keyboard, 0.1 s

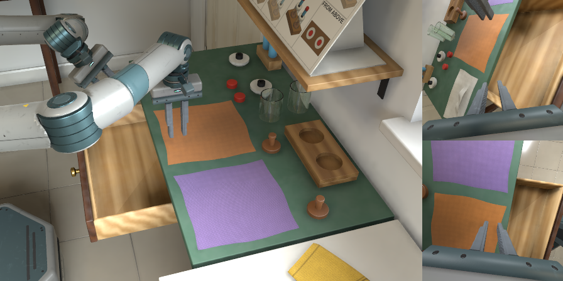R -81 854 1014, 0 100 0, -96 0 -28, 26. L -253 864 1179, 57 82 4, -58 44 -69, 29. Base. Camera 1720, 1 66 75, 100 -1 0

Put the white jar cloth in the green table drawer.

R> a4 f2 w14 L> d4 f1 w15 e2 j2
